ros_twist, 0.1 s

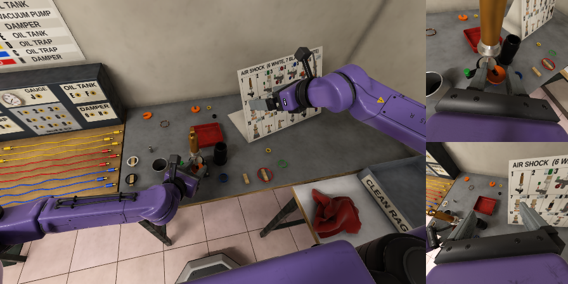R 517 -266 288, 71 34 -62, 43 -90 0, 94. L 440 -31 95, 68 -53 -51, -62 -79 0, 41. Base. Camera 123 -16 651, 59 -13 -80, -22 -98 0

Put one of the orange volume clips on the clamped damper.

right_twist: {linear: {x: 0.000, y: 0.000, z: 0.000}, angular: {x: 0.00, y: 0.00, z: 0.00}}
right_gripper: {position: 0.094}
left_twist: {linear: {x: 0.022, y: 0.000, z: -0.005}, angular: {x: 0.01, y: 0.04, z: -0.04}}
left_gripper: {position: 0.036}
cmd_vel: {linear: {x: 0.000, y: 0.000}, angular: {z: 0.00}}
